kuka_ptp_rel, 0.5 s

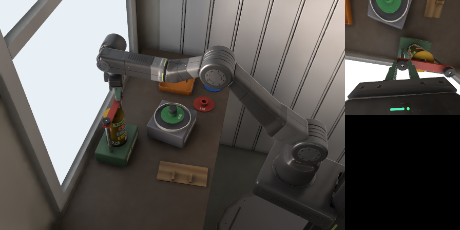R joints -17 60 29 0 90 165, 760 143 260, 0 0 -100, -52 85 0, 28. Torso joints 438. Camera 124 906 1250, 31 -59 -75, -87 -50 3

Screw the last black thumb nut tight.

PTP_REL {A1 0.02, A2 -0.06, A3 0.09, A4 -0.04, A5 0.05, A6 -6.64}
GRIP(38.0)
